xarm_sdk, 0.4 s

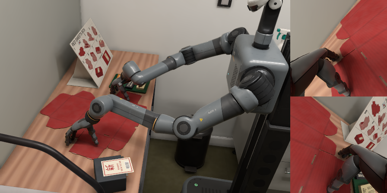R 656 -158 21, -16 -6 -98, 83 -55 -11, 96, tips 17 -13 122, 29 106 123, 6 106 124, -18 107 121. L 740 228 22, -9 15 -98, -99 7 10, 96, tips 17 13 122, 29 -106 123, 6 -107 125, -18 -107 121. Base. Camera 389 1146 931, 8 -82 -56, -99 -14 6
right.set_servo_cartesian([655.9, -157.6, 20.7, -173.9, 7.9, 57.6])
right.set_gripper_position(850)
right.move_thumb(16.8, -12.7, 121.9)
right.move_index(29.1, 106.0, 123.5)
right.move_middle(5.6, 106.3, 124.3)
right.move_ring(-18.0, 106.8, 121.1)
left.set_servo_cartesian([739.8, 228.3, 22.2, 174.1, 8.1, -94.6])
left.set_gripper_position(850)
left.move_thumb(16.9, 12.7, 122.0)
left.move_index(29.1, -106.0, 123.5)
left.move_middle(5.6, -107.0, 124.6)
left.move_ring(-18.0, -107.0, 121.0)
base.move(0.0, 0.0, 0.0)

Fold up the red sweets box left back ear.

right.set_servo_cartesian([654.8, -156.7, 9.0, -173.5, 7.9, 57.8])
right.move_middle(5.6, 107.0, 124.6)
left.set_servo_cartesian([739.9, 228.3, 14.1, 174.1, 8.1, -94.6])
left.move_middle(5.6, -106.9, 124.6)
